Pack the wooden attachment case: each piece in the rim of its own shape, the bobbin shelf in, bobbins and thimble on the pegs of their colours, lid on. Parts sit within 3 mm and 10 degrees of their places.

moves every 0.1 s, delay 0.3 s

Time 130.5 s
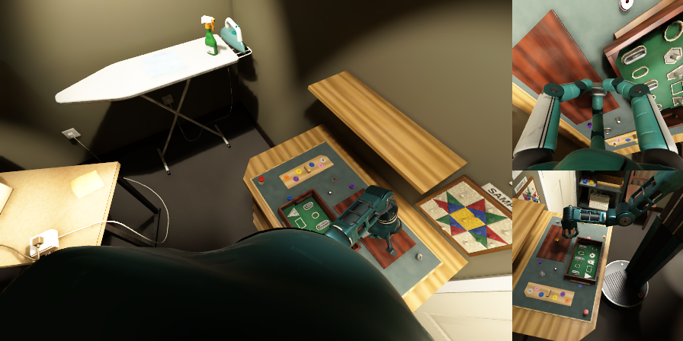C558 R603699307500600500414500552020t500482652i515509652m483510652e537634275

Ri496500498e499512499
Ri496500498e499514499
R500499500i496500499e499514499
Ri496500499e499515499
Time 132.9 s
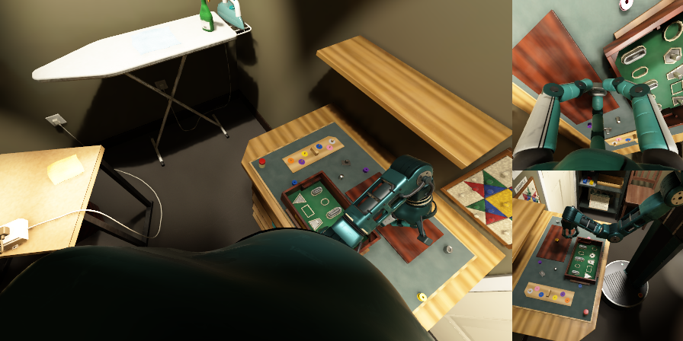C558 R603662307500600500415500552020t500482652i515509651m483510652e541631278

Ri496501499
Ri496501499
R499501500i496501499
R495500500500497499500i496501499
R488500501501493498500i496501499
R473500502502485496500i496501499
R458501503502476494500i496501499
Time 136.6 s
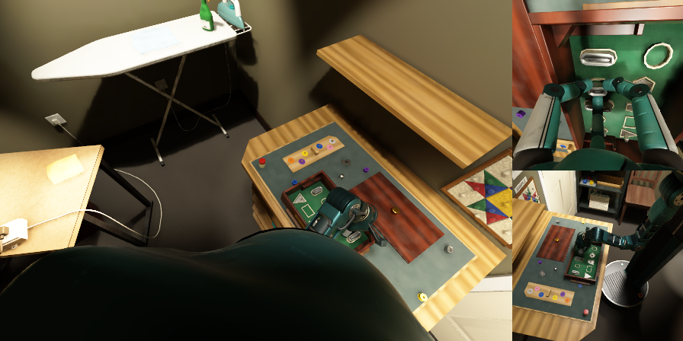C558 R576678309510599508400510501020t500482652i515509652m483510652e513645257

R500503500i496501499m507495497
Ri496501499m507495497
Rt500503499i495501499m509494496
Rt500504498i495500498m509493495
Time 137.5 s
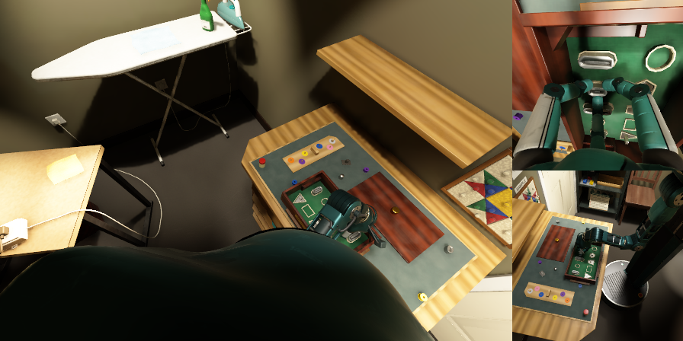C558 R577680309509599509400509501019t500483652i515509651m483510652e513645257

Rt500499500i501501500
R500500500t500498500i502501500m499501500
R500494500t500497500i503502501m499501500
R498486502t500494500i507504501m496502500
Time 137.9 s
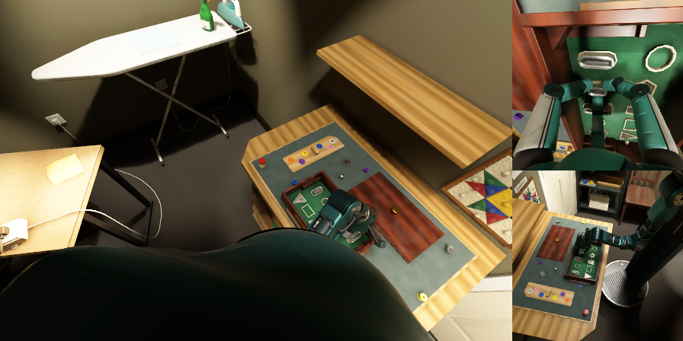C558 R577680309509599509400509501021t500482652i515509651m482511653e513645257

R493472507500500501500
R486462514499499501500t500496500
R474468525498497501500
R463480535497495502500
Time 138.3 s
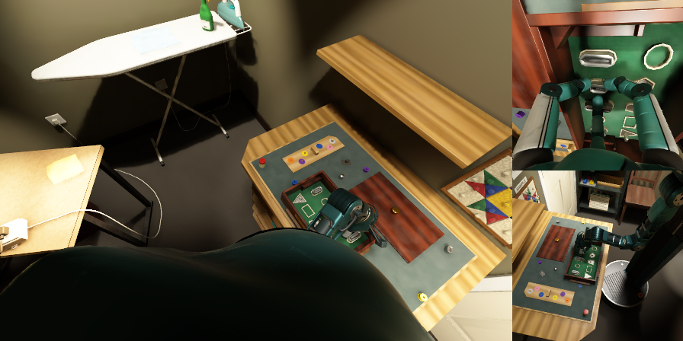C558 R576677309509599509400509501027t500478652i518510652m480512653e513645257

R457490541497495503500
R455497543497495503500
R454500544497495503500
R454500544498496503500
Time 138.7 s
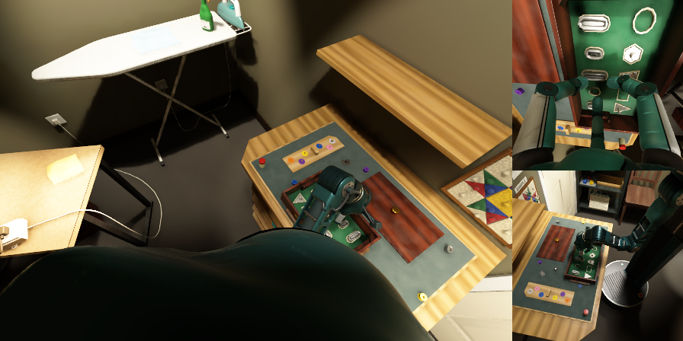C558 R565664319507600507400508497035t500474652i522513652m477513653e515643266

R454499543498497503500
R454499543498498503500
R454500544498498503500
R454500544498499503500
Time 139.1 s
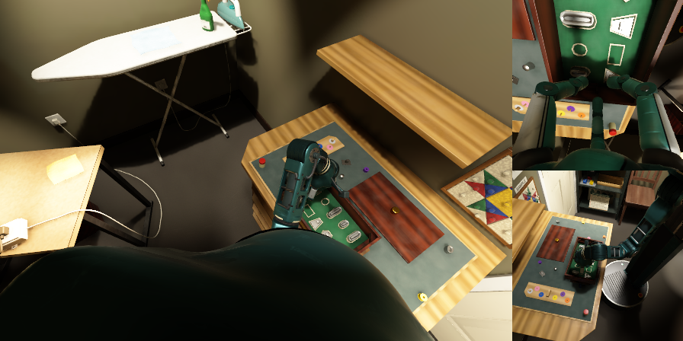C558 R546664337504600503401504490035t500474652i522513652m477513653e512640278

R455500543498500503500
R456500542498501503500
R460500537499501502500
R467503530499502502500
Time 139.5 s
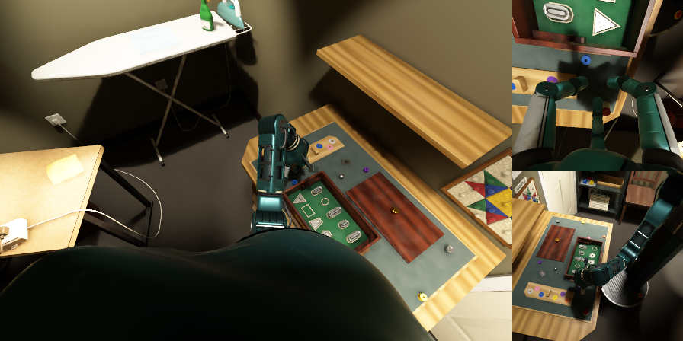C558 R525664356500600499401500487035t500474652i522513652m477513653e506632294

R480514519
R491523509
R497523503
R500516500
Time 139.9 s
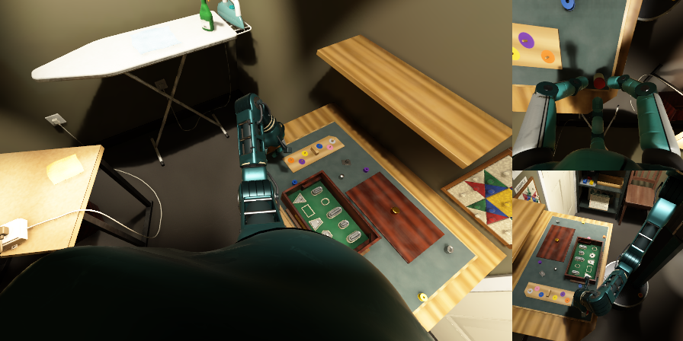C558 R508664372497600495401497489035t500474652i522513652m477513653e499620308

R500508499
hold
R500500500
hold
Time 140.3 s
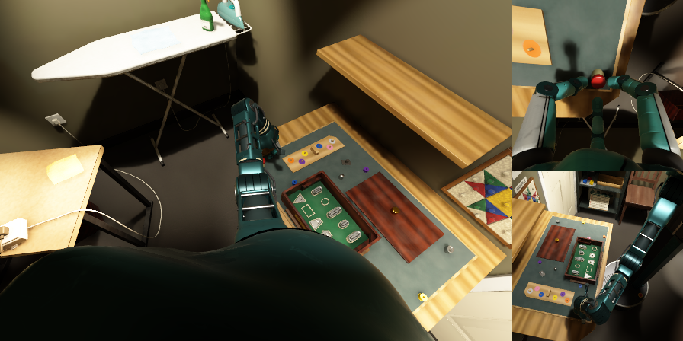C558 R505673374496600495401496490035t500474652i522513652m477513653e497618310

hold
R500503500
R499507500499500500500
R499511500
R499513500
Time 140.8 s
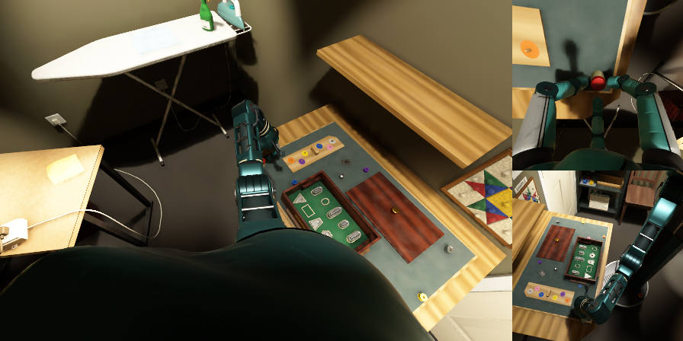C558 R505674374496600496401496490035t500474652i522513652m477513653e497619309

R500511499
R500507499
R500504500
hold
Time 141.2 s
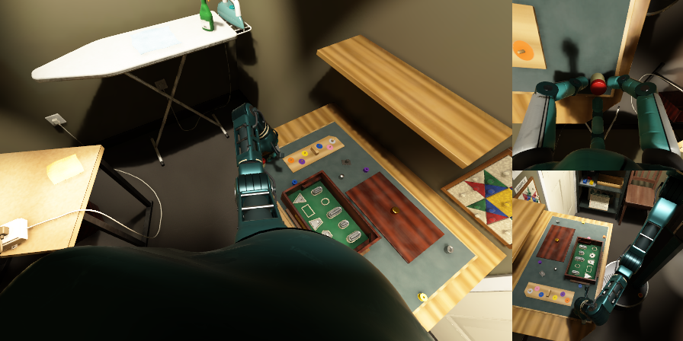C558 R505678374496600495401496490035t500474652i522513652m477513653e497618310

hold
hold
Rt500505500i497498500m505497499
hold
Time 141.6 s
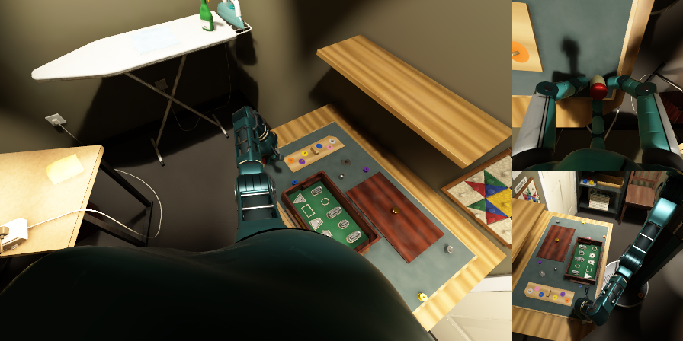C558 R505680374496600495401496490035t500474652i522513652m477513653e497618310

Rt500505500i497498500m505497500
Rt500505500i497498500m504498500
R500499500t500505500i497498500m504498500
Rt500501500i499500500m501499500
R500497500t500503498i495497497m506497497
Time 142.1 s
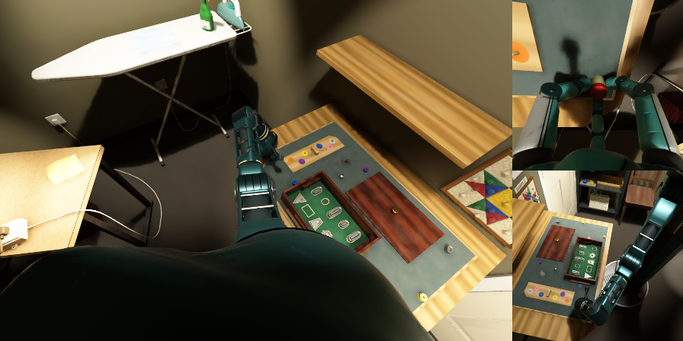C558 R505680374496600495401496490026t500480652i519511652m482510652e497618310

R500495500t500507496i491495495m510494495
R500496500t500509496i489494495m511494494
R500497500
hold
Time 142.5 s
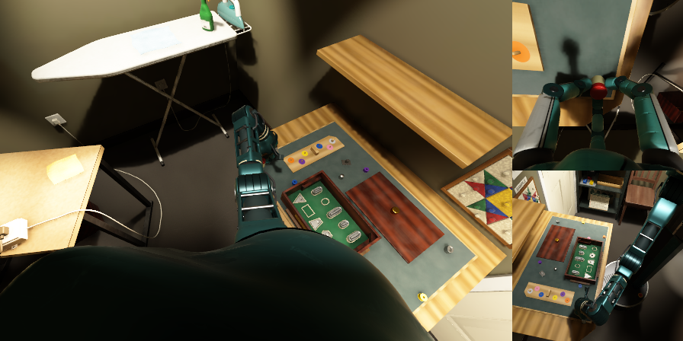C558 R505679374496600495401496490023t500481652i518510652m483510652e497618310

hold
hold
R503494497
R506486492501499501500
R512475483501497501500
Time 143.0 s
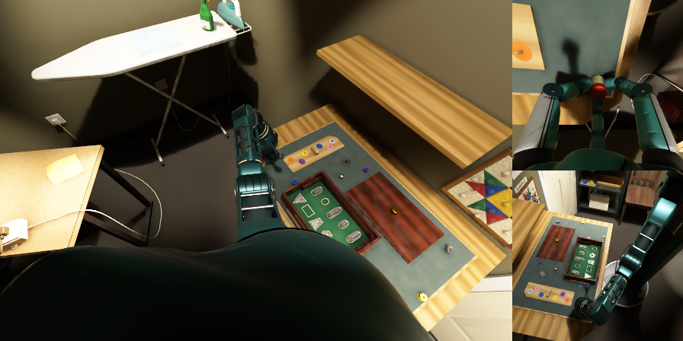C558 R505678374496600495401496490022t500481652i518510652m484509652e497618310

R518465473502496500500
R525466463503496499500
R532476454505495499500
R536486449504494499500
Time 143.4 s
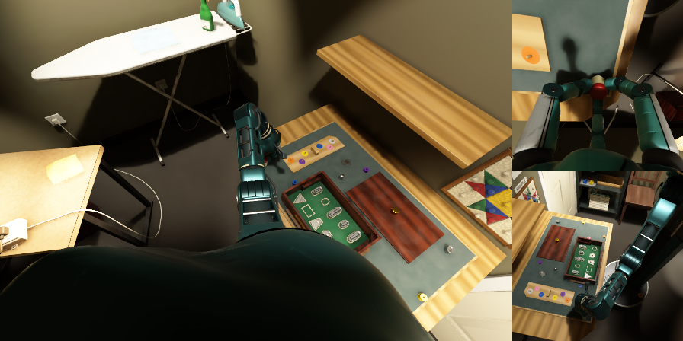C558 R508672370496600496401495488022t500481652i518510652m484509652e499623305

R537494448501495499500
R537499448499496499500
R537501448
R537501448498499499500
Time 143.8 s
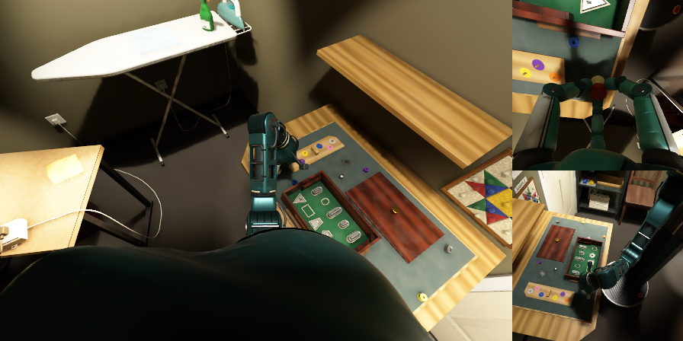C558 R520661352497600503402497480022t500481652i518510652m484509652e505635290

R537501448497500499500
R537501448497502500500
R537500449497504501500
R536500450497505501500
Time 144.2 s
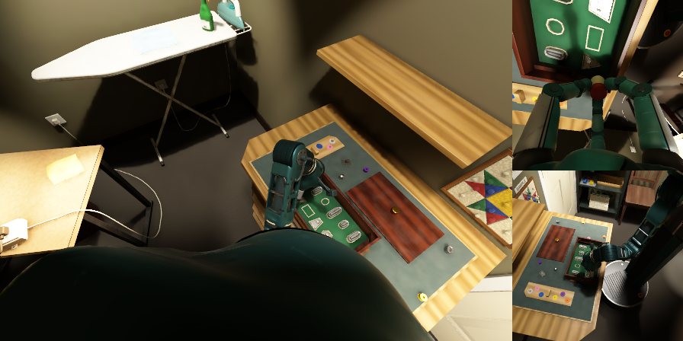C558 R536661330497600502403498476022t500481652i518510652m484509652e510642273

R536500449497506500500
R533502453497506500500
R528506460498506500500
R520517472499504500500
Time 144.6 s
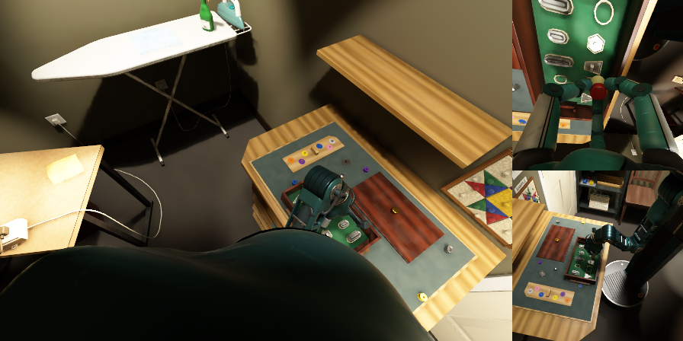C558 R552661308496600499402496481022t500481652i518510652m484509652e512644261

R511530485499502499500
R504531494499501499500
R501522498
R500512500m509495496
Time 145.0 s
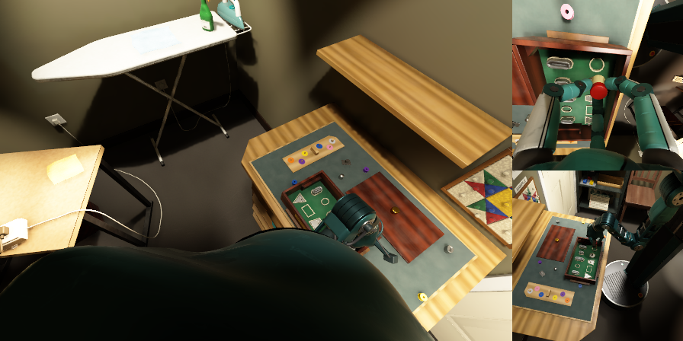C558 R565664290495600497401494489022t500482652i518511652m484509652e512645254

R500505501
hold
hold
R500500500
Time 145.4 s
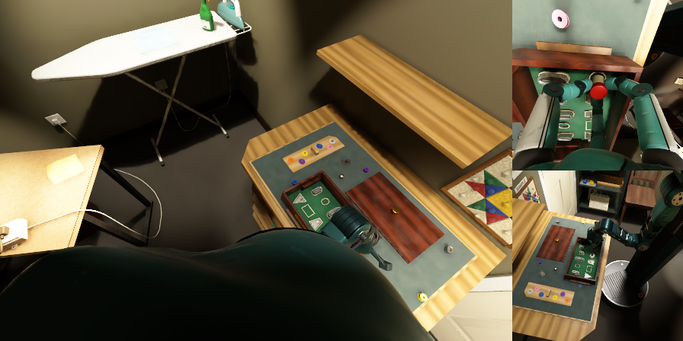C558 R566674289495600496401495490022t500482652i518511652m484509652e508646250

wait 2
R500501500501500499500
R499503500502500498500
R499505500
R500506500
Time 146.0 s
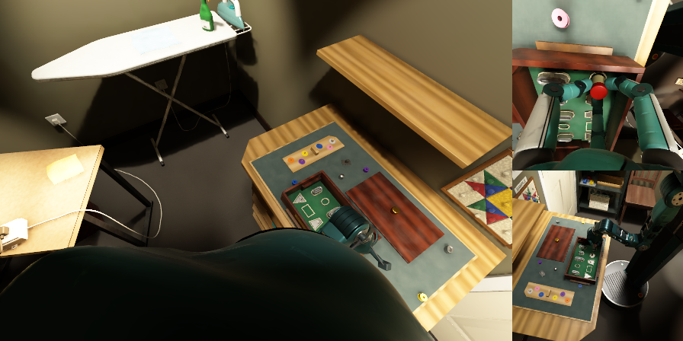C558 R566674289496600496401495490022t500482652i518511652m484509652e507646250

R500506500i489493494m509496496
R500506500m509496496
Rm509496496
Ri490493495m509496496
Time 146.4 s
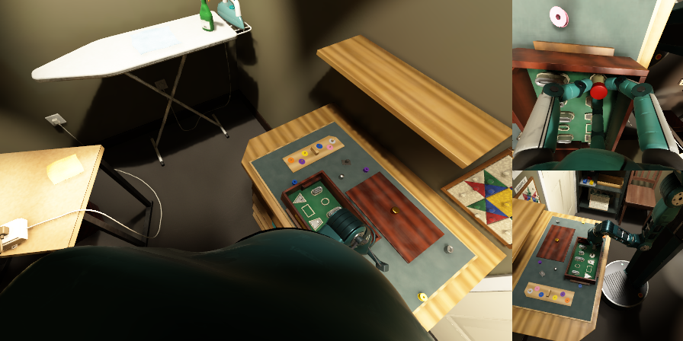C558 R566677289497600498401497490022t500482652i518511652m484509652e505646248

Ri489493495m509496496
Rm509496496
Rm509496496
Rm509497496
R500501500t500505497i492495496m507497497
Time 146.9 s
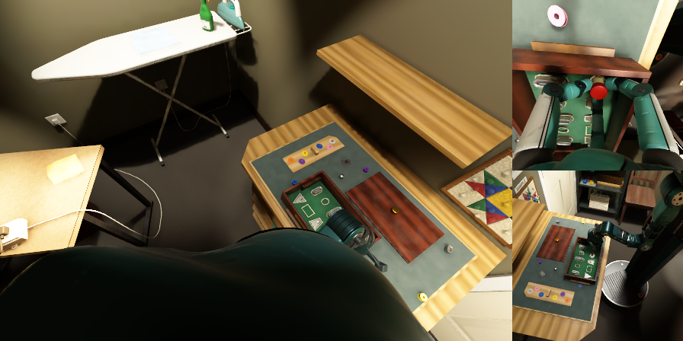C558 R566678289497600498401497490022t500482652i518511652m484509652e505646248

Rt500502499i497498499m502499499
R500501500t500499500i501500500m499500500
Rt500499500m499501500
R500499500t500498500i501501500m498501500
R500494500t500498500i502501500m498501500
